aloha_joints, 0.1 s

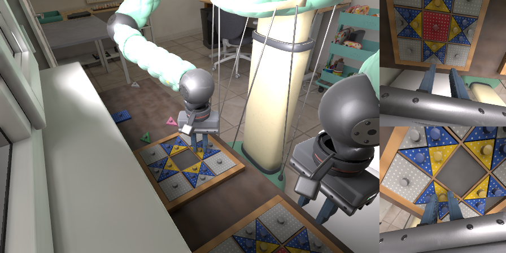R joints 51 0 -100 97 50 -87 43, 423 295 37, 0 -1 -100, 85 -52 1, 19. L joints -15 108 -42 123 68 -32 41, 361 629 131, 0 -1 -100, 0 -100 1, 28. Torso joints 852. Base. Camera 636 751 502, -30 -74 -60, -90 42 -7
[-0.270, 1.885, -0.732, 2.152, 1.190, -0.567, 0.711, 0.26, 0.898, -0.007, -1.743, 1.690, 0.873, -1.520, 0.752, 0.18, 0.852, 0.000, 0.000, 0.000]

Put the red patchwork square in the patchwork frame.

[-0.270, 1.884, -0.732, 2.152, 1.190, -0.568, 0.711, 0.26, 0.906, 0.000, -1.734, 1.710, 0.880, -1.534, 0.756, 0.18, 0.852, 0.000, 0.000, 0.000]
